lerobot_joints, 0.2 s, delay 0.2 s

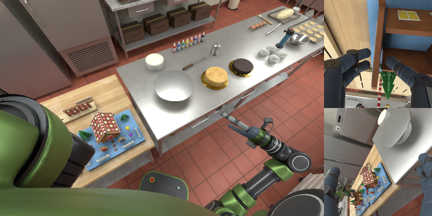R joints 38 -11 128 112 -101 92, 417 -191 1247, 57 74 -36, 22 -56 -80, 126, tips 0 -75 146, 12 74 147, -12 74 147. L joints 80 37 45 -38 -101 -27, 81 832 956, -24 34 -91, -72 -69 -7, 24, tips 0 21 145, 12 -20 146, -12 -20 147. Torso joints 783. Base. Camera 97 20 1773, 50 13 -86, 26 -97 0
{"right_j1.pos": 38.2, "right_j2.pos": -11.4, "right_j3.pos": 128.3, "right_j4.pos": 111.9, "right_j5.pos": -101.4, "right_j6.pos": 92.0, "right_grip.pos": 100, "right_thumb_x.pos": 0.0, "right_thumb_y.pos": -74.9, "right_thumb_z.pos": 145.6, "right_index_x.pos": 11.5, "right_index_y.pos": 73.6, "right_index_z.pos": 146.7, "right_middle_x.pos": -11.5, "right_middle_y.pos": 73.7, "right_middle_z.pos": 146.7, "left_j1.pos": 79.8, "left_j2.pos": 37.2, "left_j3.pos": 44.9, "left_j4.pos": -37.9, "left_j5.pos": -100.8, "left_j6.pos": -27.2, "left_grip.pos": 19, "left_thumb_x.pos": 0.0, "left_thumb_y.pos": 21.2, "left_thumb_z.pos": 145.4, "left_index_x.pos": 11.5, "left_index_y.pos": -20.3, "left_index_z.pos": 146.2, "left_middle_x.pos": -11.5, "left_middle_y.pos": -20.1, "left_middle_z.pos": 146.9, "t1.pos": 783.1, "forward.pos": 0.0, "left.pos": 0.0, "turn_left.pos": 0.0}

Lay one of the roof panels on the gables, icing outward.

{"right_j1.pos": 38.2, "right_j2.pos": -11.4, "right_j3.pos": 128.3, "right_j4.pos": 111.9, "right_j5.pos": -101.4, "right_j6.pos": 92.0, "right_grip.pos": 100, "right_thumb_x.pos": 0.0, "right_thumb_y.pos": -74.8, "right_thumb_z.pos": 145.6, "right_index_x.pos": 11.5, "right_index_y.pos": 73.6, "right_index_z.pos": 146.8, "right_middle_x.pos": -11.5, "right_middle_y.pos": 73.6, "right_middle_z.pos": 146.8, "left_j1.pos": 77.8, "left_j2.pos": 32.1, "left_j3.pos": 61.6, "left_j4.pos": -37.3, "left_j5.pos": -110.6, "left_j6.pos": -25.6, "left_grip.pos": 19, "left_thumb_x.pos": 0.0, "left_thumb_y.pos": 21.4, "left_thumb_z.pos": 145.3, "left_index_x.pos": 11.5, "left_index_y.pos": -20.5, "left_index_z.pos": 146.1, "left_middle_x.pos": -11.5, "left_middle_y.pos": -20.3, "left_middle_z.pos": 146.8, "t1.pos": 783.1, "forward.pos": -0.2, "left.pos": 0.1, "turn_left.pos": 0.0}
